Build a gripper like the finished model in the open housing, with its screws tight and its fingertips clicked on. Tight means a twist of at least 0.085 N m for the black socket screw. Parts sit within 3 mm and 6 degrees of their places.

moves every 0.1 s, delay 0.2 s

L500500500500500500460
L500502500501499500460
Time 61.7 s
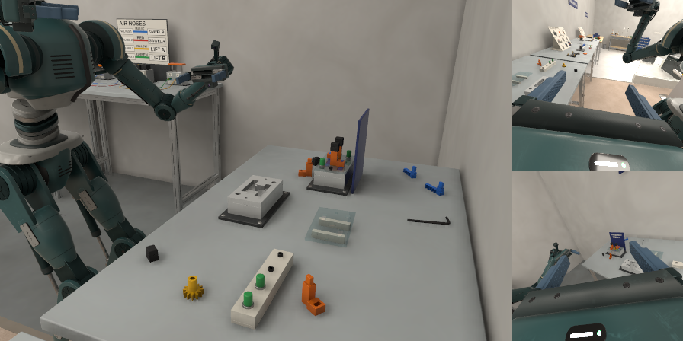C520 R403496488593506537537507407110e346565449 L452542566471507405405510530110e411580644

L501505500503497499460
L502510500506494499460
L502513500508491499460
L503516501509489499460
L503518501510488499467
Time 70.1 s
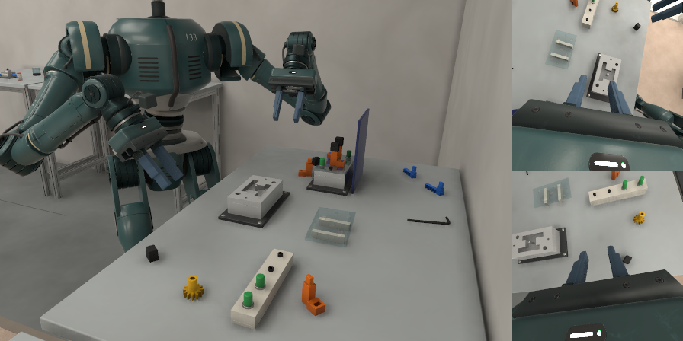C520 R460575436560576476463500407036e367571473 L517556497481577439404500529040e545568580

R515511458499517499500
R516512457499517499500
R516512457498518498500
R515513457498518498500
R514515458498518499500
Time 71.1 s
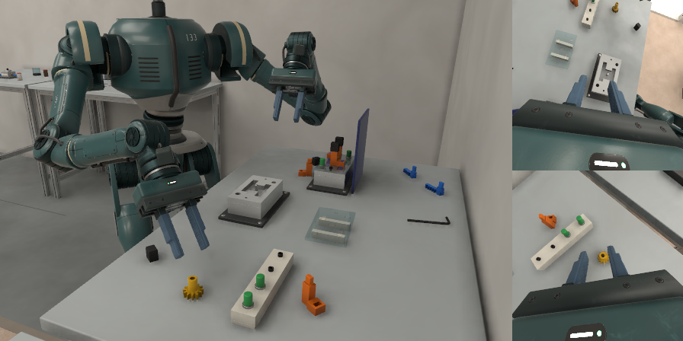C520 R474590398541573444419500441036e390567469 L517556497481577439404500529040e545568580

Re497495497
hold
hold
hold
R500501500
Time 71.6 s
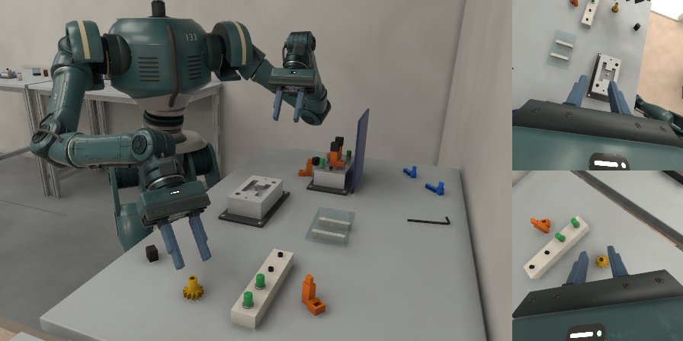C520 R474592396539572442417499444036e390564467 L517556497481577439404500529040e545568580

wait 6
R500508499
R500516499500501499500
R500520499
R500518499
R500514500
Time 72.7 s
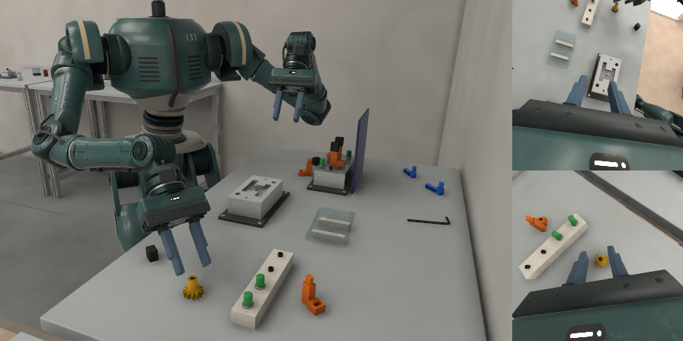C520 R474596396539572442417500444036e390565468 L517556497481577439404500529040e544568581

R500510500
R500505500
hold
hold
R500499500500501500464
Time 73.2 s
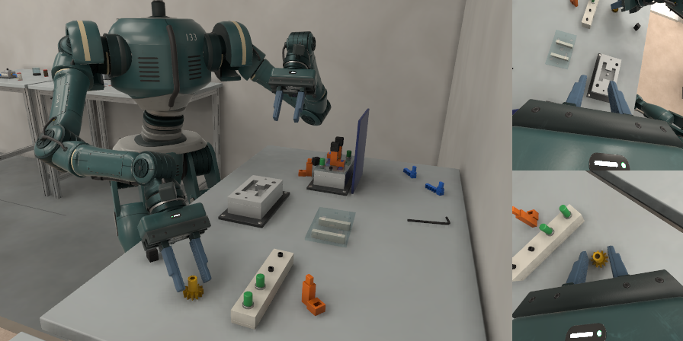C520 R474603395539572442417500445036e391567469 L517556497481577439404500529040e544568581

hold
R500500500500500500500
hold
hold
hold
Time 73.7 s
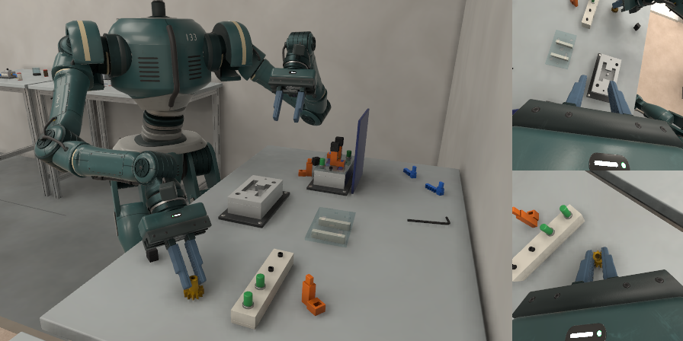C520 R474603395538572442416500445015e391567469 L517556497481577439404500529040e544568581

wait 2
R500495501500499500500
R501489504500498500500
R506482516500494500500
R511480530501490500500
R514483541501487500500
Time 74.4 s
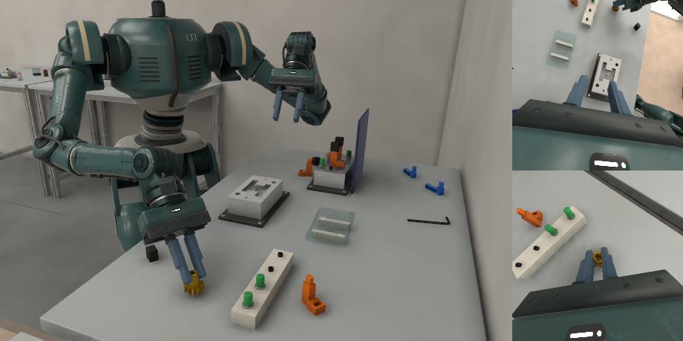C520 R475598398541572444419500441015e389567469 L517556497481577439404500529040e544568581

R516486548500486500500
R517488552500486500500
R518489553500485500500
R518490553500485500500
R517491553501485501500
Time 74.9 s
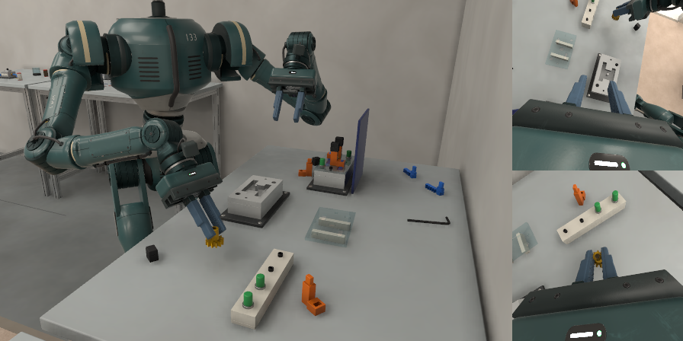C520 R483590424554572455436500423015e384569470 L517556497481577439404500529040e544568581

R517491553501485501500
R518490552500485500500
R518490553500485500500
R517490553501485500500
R516490552500486500500
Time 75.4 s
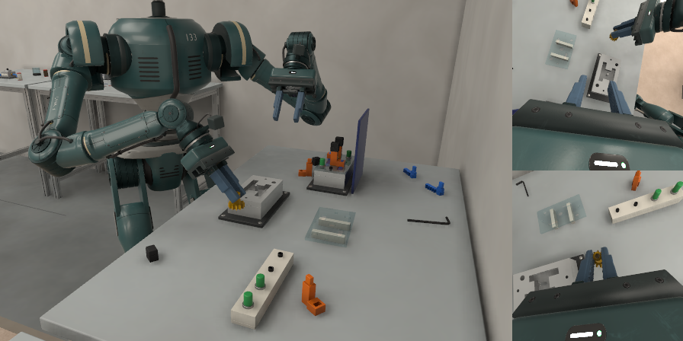C520 R491586450563572470457500410015e386571471 L517556497481577439404500529040e544568581

R516492551500486500500
R515496547500487500500
R513500540500489500500
R508506528501491500500
R504510516501494500500
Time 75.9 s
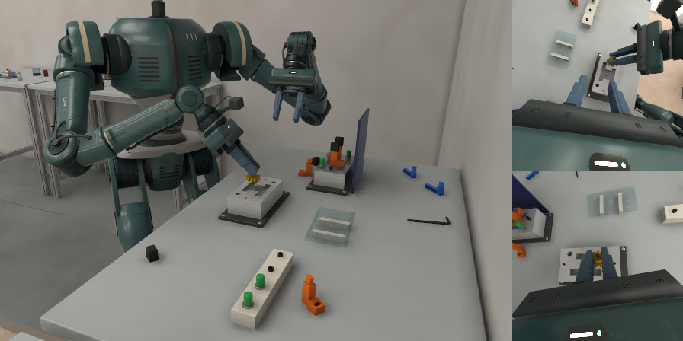C520 R500582477568572487481500402015e393572473 L517556497481577439404500529040e544568581

R502508506
hold
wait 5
R499501500
R499503499
R499505499499500500500
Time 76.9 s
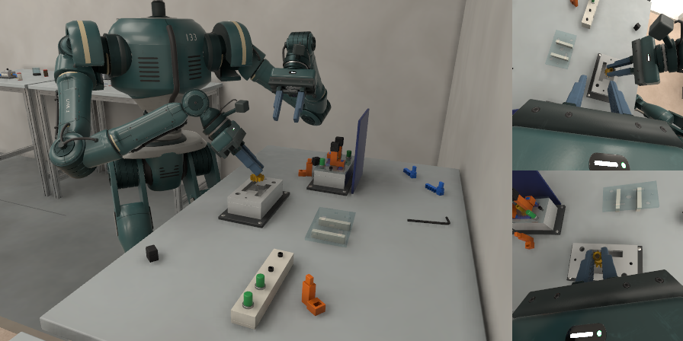C520 R501585483569572492488500401015e395573475 L517556497481577439404500529040e544568581

R499505500
R499503500
R500502500
R500502500
R500503500
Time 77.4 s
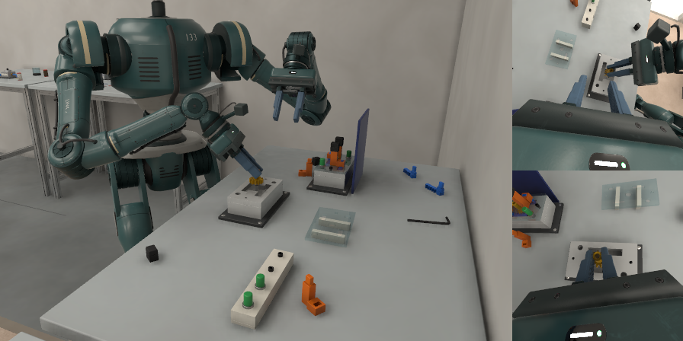C520 R501587482569572491488499401015e394574475 L517556497481577439404500529040e544568581

R500504500
R500505500
R500506500
R500507500
R500507499500500500500
